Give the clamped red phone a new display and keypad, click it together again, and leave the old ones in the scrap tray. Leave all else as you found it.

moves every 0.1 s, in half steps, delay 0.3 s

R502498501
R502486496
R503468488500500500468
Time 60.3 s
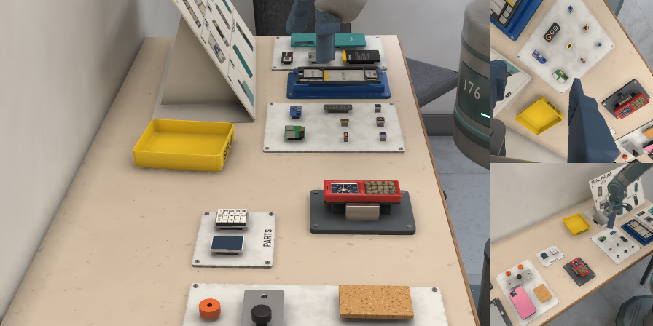C528 R528625567500600500542500409090e586488586

R507466466500506500500
R510482439497514501500
R513496414496518498500
R515498403494520498500
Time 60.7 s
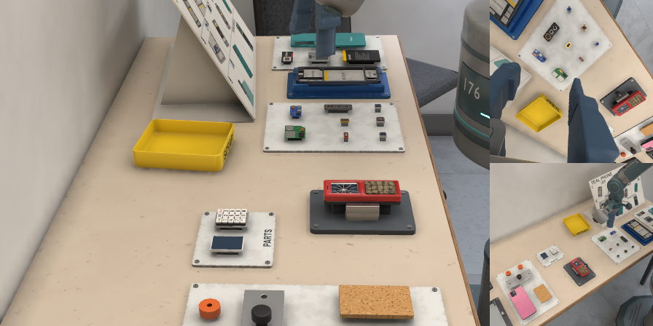C528 R528621564500600500540500409058e589486585

R514496397494522500500
R516498398494522500500
R517498397494520499500
R514498397494520499500
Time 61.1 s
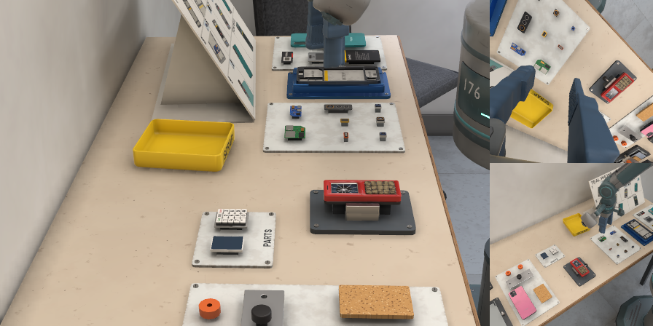C528 R531620544500600497526497404058e589488577

R514498397494522499500
R513498399494522499500
R514498403494520500500
R513498408494518500500
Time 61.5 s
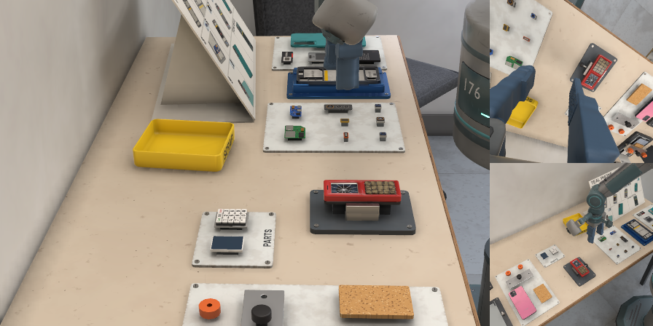C528 R534620521500600494511494401058e589491568

R512498426494514500500
R509496447496510500500
R503496472496506498500
hold
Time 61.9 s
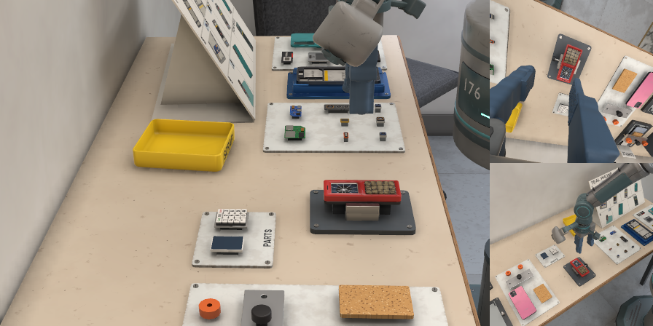C528 R537620500499600491496491400058e589495558

R500498502
hold
R502498502500500502500
hold
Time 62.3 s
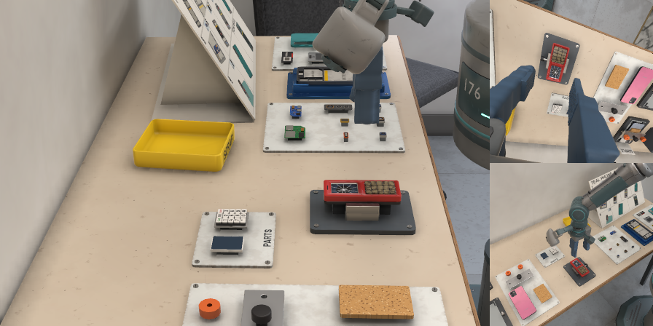C528 R537620498500599490494490401058e589496557

R500498502500500500500
R501506504e496512499
R501522504e498528498
R502538502e498542498
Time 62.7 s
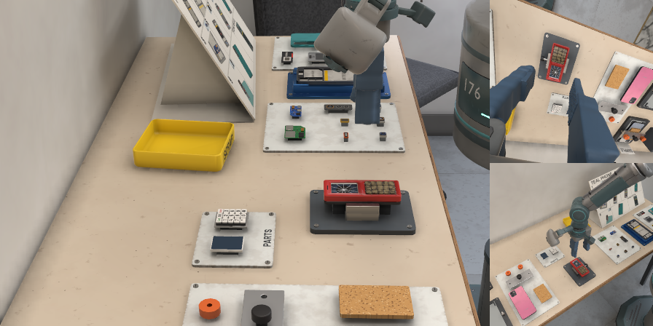C528 R537620497499600490495490401058e589496557

R502548502e495550495
R500550502e493550495
R500546502e496548497
R500540502e498546498
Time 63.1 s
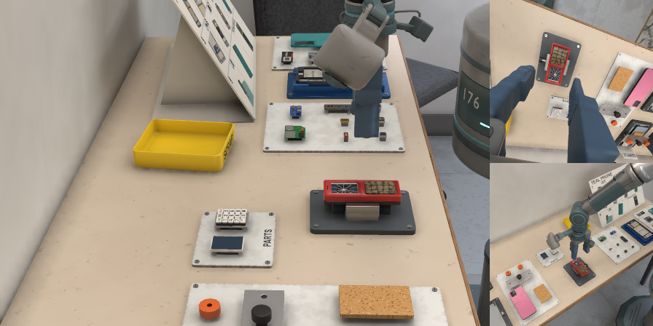C528 R537628498499600490494490401058e589503556

R502536504e498544500
R502538504e498544498
R500538502e498544498
R500530502e500542500
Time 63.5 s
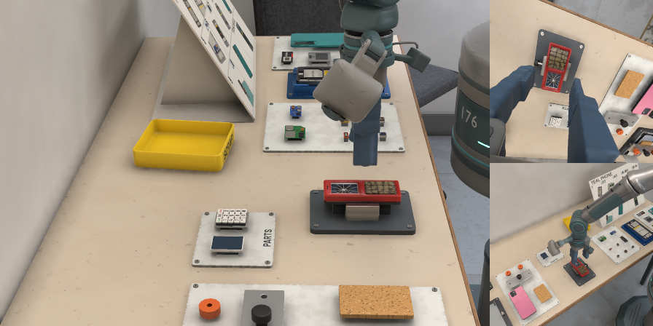C528 R537638498499600490494490401058e588513556

R500514502e502528504
hold
hold
hold
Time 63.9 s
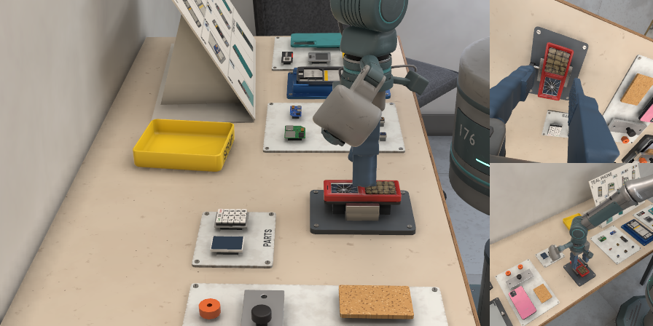C528 R537645498499600490494490401058e589521557

hold
R501516508
R500532512
R499538510
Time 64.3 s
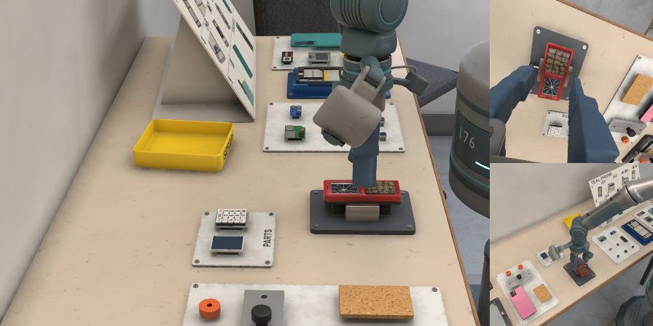C528 R537645498499600490494490401058e589521557

R499530506500500500460
R501516506500500500460
R501502508500500500460
R501496506500500502460
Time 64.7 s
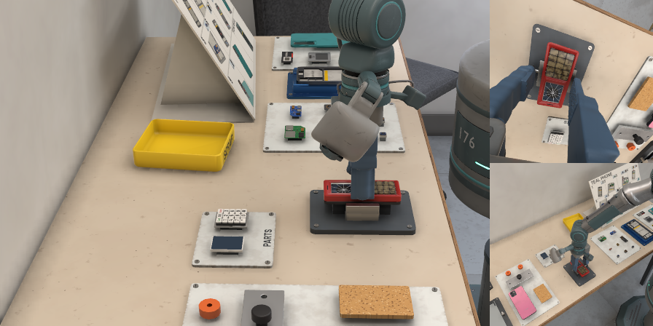C528 R537653499500600490494490401058e586523555

R500496502500500502490
R500494502500500500490
R500494502500500500490
hold
